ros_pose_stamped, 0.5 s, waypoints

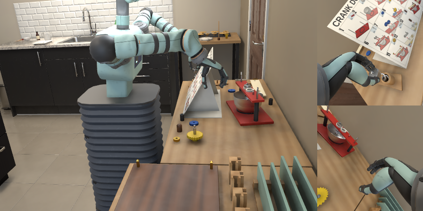R 450 -368 252, 0 0 -100, 98 20 0, 46, tips 12 10 105, 20 68 106, 5 69 105. L 360 379 123, 0 0 -100, -87 50 0, 25, tips 13 -18 105, 20 -56 105, 6 -56 106. Base. Camera 414 -1453 605, -15 92 -36, 99 13 -7
right_pose: {position: {x: 0.4503, y: -0.3678, z: 0.2525}, orientation: {x: -0.634, y: -0.774, z: -0.001, w: 0.001}}
right_gripper: {position: 0.0461}
right_thumb: {thumb_x: 0.0123, thumb_y: 0.0099, thumb_z: 0.1045}
right_index: {index_x: 0.0202, index_y: 0.0685, index_z: 0.1056}
right_middle: {middle_x: 0.0055, middle_y: 0.0686, middle_z: 0.1051}
left_pose: {position: {x: 0.3605, y: 0.3786, z: 0.1234}, orientation: {x: 0.500, y: -0.866, z: 0.000, w: 0.000}}
left_gripper: {position: 0.0253}
left_thumb: {thumb_x: 0.0130, thumb_y: -0.0183, thumb_z: 0.1046}
left_index: {index_x: 0.0197, index_y: -0.0561, index_z: 0.1055}
left_middle: {middle_x: 0.0055, middle_y: -0.0564, middle_z: 0.1055}
base: {forward: 0.0000, left: 0.0000, turn_left: 0.000}

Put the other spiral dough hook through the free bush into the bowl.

right_pose: {position: {x: 0.4501, y: -0.3680, z: 0.2525}, orientation: {x: -0.634, y: -0.774, z: 0.000, w: 0.001}}
right_gripper: {position: 0.0465}
right_thumb: {thumb_x: 0.0124, thumb_y: 0.0096, thumb_z: 0.1045}
right_index: {index_x: 0.0202, index_y: 0.0687, index_z: 0.1056}
right_middle: {middle_x: 0.0054, middle_y: 0.0679, middle_z: 0.1051}
left_pose: {position: {x: 0.3926, y: 0.3832, z: 0.2633}, orientation: {x: 0.513, y: -0.859, z: -0.001, w: 0.000}}
left_gripper: {position: 0.0107}
left_thumb: {thumb_x: 0.0138, thumb_y: -0.0298, thumb_z: 0.1025}
left_index: {index_x: 0.0189, index_y: -0.0508, index_z: 0.1043}
left_middle: {middle_x: 0.0053, middle_y: -0.0500, middle_z: 0.1035}
base: {forward: -0.0001, left: 0.0000, turn_left: 0.000}
